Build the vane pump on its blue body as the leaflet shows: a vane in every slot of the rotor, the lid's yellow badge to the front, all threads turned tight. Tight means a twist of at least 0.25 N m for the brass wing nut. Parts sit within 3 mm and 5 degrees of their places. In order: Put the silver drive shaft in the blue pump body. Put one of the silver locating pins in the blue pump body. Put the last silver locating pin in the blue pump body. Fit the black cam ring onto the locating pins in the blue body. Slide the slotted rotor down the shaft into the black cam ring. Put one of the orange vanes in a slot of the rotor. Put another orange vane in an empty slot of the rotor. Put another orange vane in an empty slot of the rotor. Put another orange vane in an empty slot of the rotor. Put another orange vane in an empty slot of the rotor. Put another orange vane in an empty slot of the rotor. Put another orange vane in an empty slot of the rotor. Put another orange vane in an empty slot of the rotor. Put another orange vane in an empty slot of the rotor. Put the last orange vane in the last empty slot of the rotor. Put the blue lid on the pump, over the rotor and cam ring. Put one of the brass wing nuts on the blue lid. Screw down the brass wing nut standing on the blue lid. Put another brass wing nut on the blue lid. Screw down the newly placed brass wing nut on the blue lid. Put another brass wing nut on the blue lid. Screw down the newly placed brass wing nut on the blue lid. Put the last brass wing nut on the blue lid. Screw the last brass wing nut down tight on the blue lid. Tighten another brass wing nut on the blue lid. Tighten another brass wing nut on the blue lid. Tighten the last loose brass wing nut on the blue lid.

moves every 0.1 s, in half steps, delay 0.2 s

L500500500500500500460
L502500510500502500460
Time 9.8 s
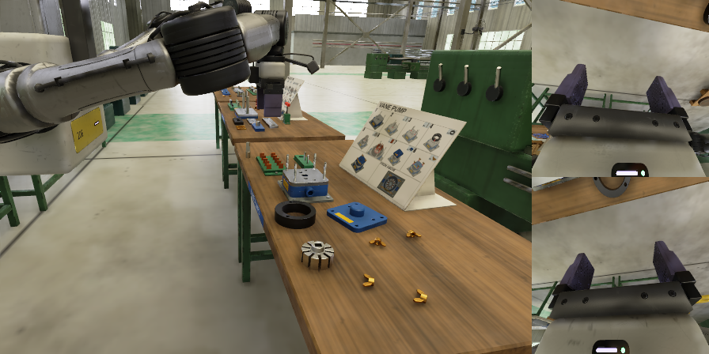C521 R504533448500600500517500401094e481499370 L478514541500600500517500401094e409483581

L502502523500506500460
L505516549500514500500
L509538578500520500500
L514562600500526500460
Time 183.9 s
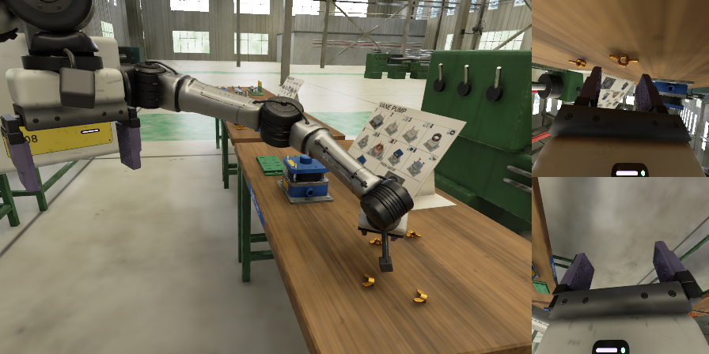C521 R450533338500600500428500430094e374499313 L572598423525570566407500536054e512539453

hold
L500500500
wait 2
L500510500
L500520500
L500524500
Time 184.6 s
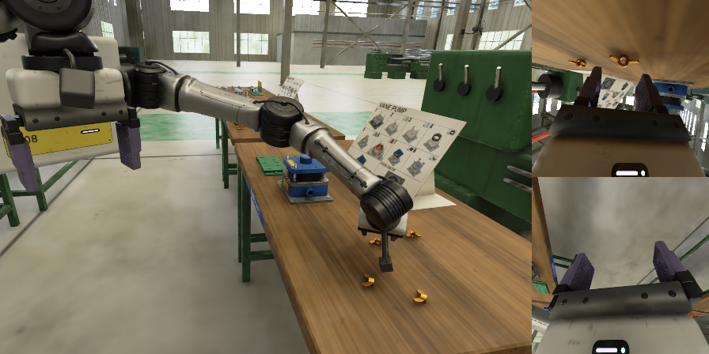C521 R450533338500600500428500430094e374499313 L572599423525570566407500536054e512539453

L500522500
L500514500
hold
L501500498
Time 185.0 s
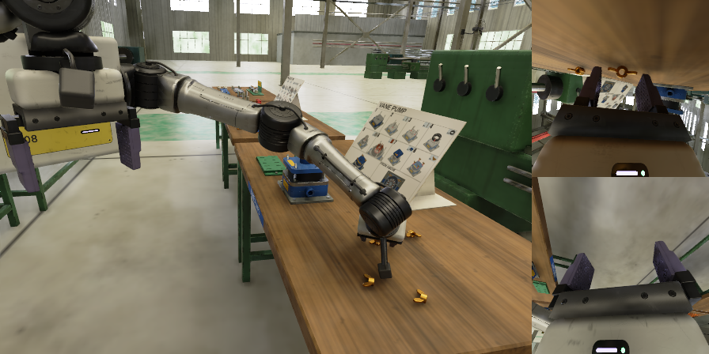C521 R450533338500600500428500430094e374499313 L572604424525570566406500535054e511542451

L501500498500500500460
L500500500499500502460
L499500502500500500460
L499500502500500500460
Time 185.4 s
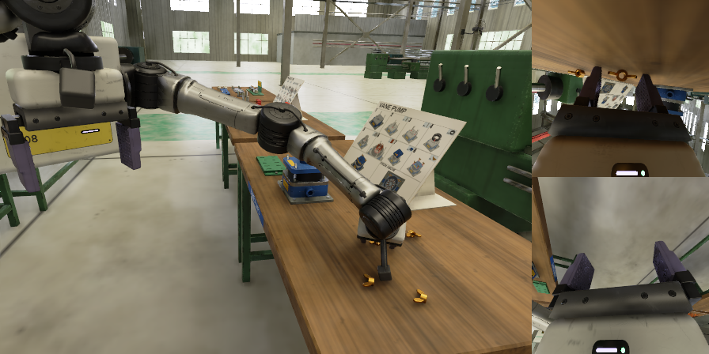C521 R450533338500600500428500430094e374499313 L573604423525571566407500536054e511542451

L500500500500500500460
L501500498500498500490
L501500498500500500490
L500500500500500500490
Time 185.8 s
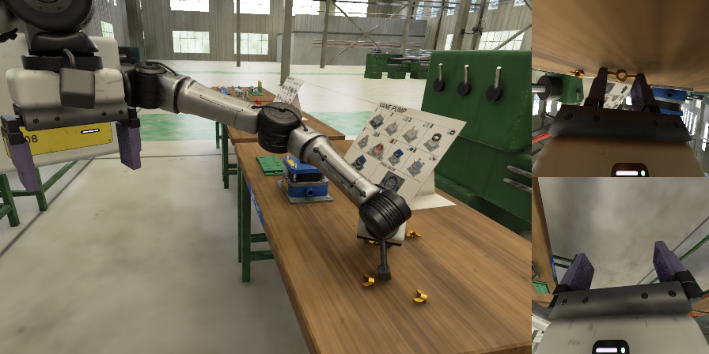C521 R450533338500600500428500430094e374499313 L572604423525571566407500535039e511542451

hold
hold
hold
hold
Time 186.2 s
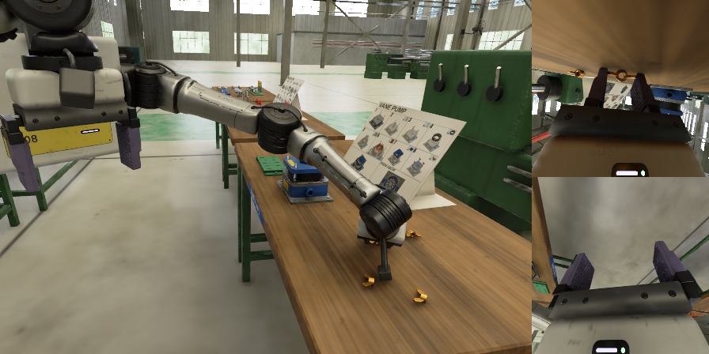C521 R450533338500600500428500430094e374499313 L573604423525571566406500535039e511543450

hold
L500490500
L498476504497500501500
L497454516493500505500
L491436536487502509500
L487424563475502515500e531440628
L481422584467502522500e519440654
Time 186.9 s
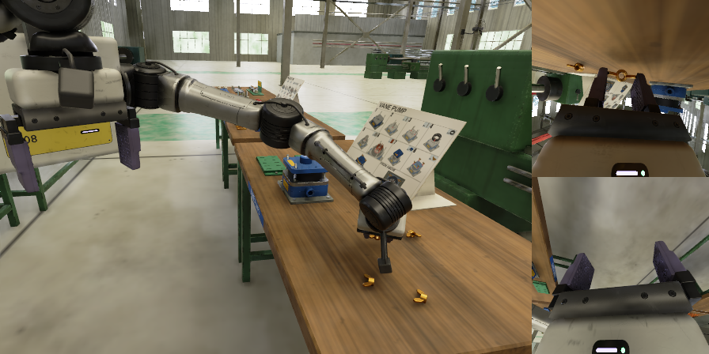C521 R450533338500600500428500430094e374499313 L572599424524573565406500535039e513539456

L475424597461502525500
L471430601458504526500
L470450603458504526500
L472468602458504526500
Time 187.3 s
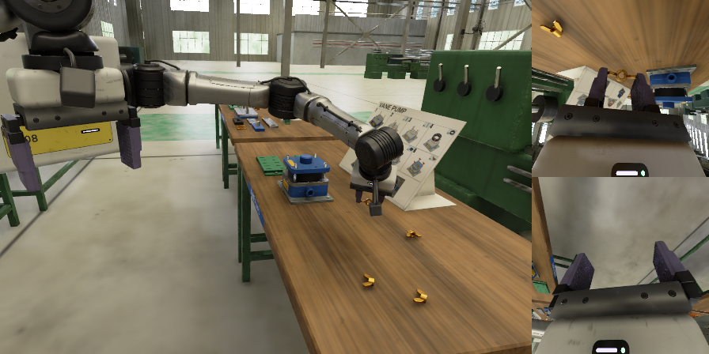C521 R450533338500600500428500430094e374499313 L568582441515588546408495538039e517527487

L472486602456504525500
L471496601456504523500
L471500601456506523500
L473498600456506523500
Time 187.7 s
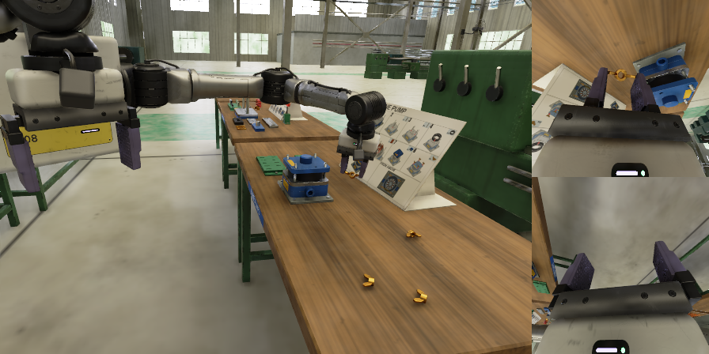C521 R450533338500600500428500430094e374499313 L562574463498599515410491543038e509524517

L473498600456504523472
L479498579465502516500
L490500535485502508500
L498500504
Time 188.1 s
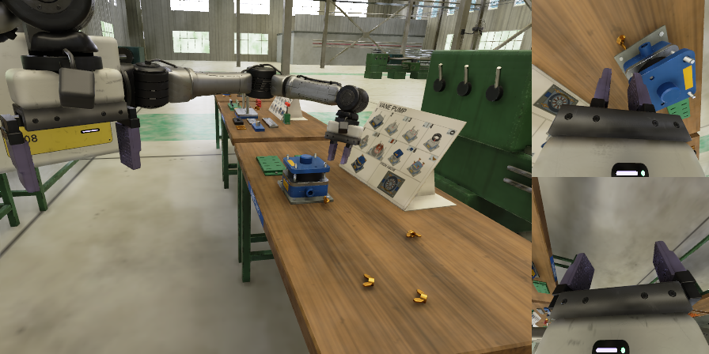C521 R450533338500600500428500430094e374499313 L555574487480596480414492550027e494522540

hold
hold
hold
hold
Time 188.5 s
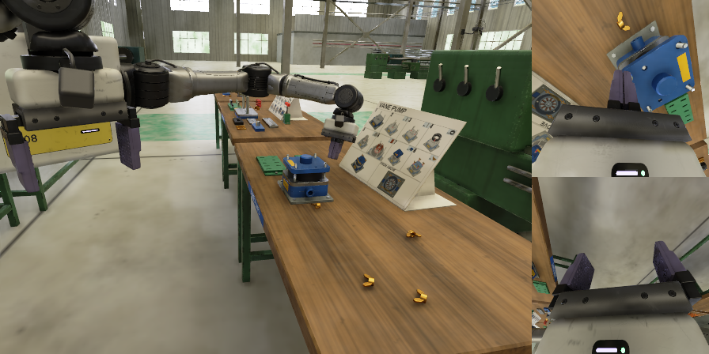C521 R450533338500600500428500431094e374499313 L554574489478595476414493551000e494522540

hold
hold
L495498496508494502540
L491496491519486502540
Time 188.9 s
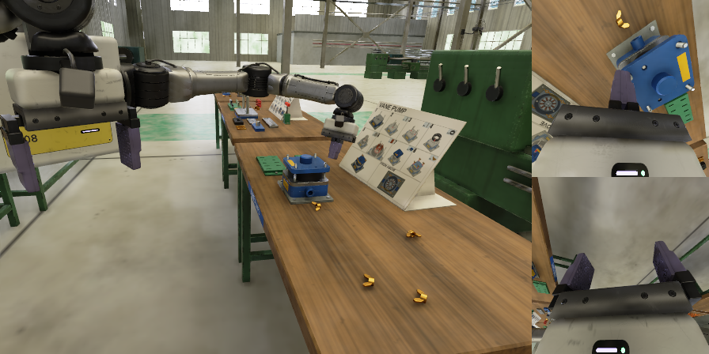C521 R450533338500600500428500430094e374499313 L554574489478595476414492551000e494522540

L486498482533476501540
L480502477547468500540
L477504473552464499540
L477508473552464494533
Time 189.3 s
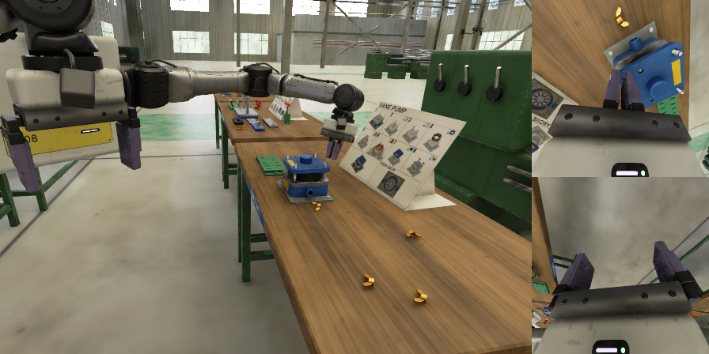C521 R450533338500600500428500430094e374499313 L553573487478597488410485540012e495522539

L477524473554462491500
L477544473553462488500
L476562473552464485500
L477572473551466482500
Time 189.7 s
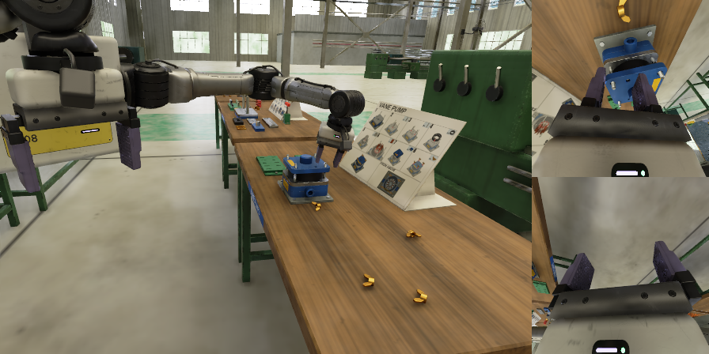C521 R450533338500600500428500430094e374499313 L548576481481596520402479506048e501524532

L480574477542472483500
L486568482531480486500
L493550492517488493500
L496532498e504508487
